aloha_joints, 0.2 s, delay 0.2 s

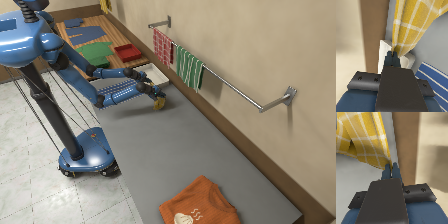R joints 24 20 94 19 -67 -113, 675 -401 172, 77 0 -64, 64 0 77, 9. L joints -41 36 64 -35 -63 -43, 675 -153 155, 77 0 -64, -64 0 -77, 4. Torso joints 687. Base. Camera 129 -1434 1133, 35 62 -70, 87 -50 -1
[-0.716, 0.627, 1.122, -0.603, -1.098, -0.757, 0.04, 0.410, 0.344, 1.643, 0.335, -1.177, -1.978, 0.09, 0.687, 0.000, 0.000, 0.000]

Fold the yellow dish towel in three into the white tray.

[-0.721, 0.648, 1.065, -0.615, -1.069, -0.729, 0.06, 0.420, 0.352, 1.607, 0.345, -1.154, -1.998, 0.05, 0.687, 0.000, 0.000, 0.000]
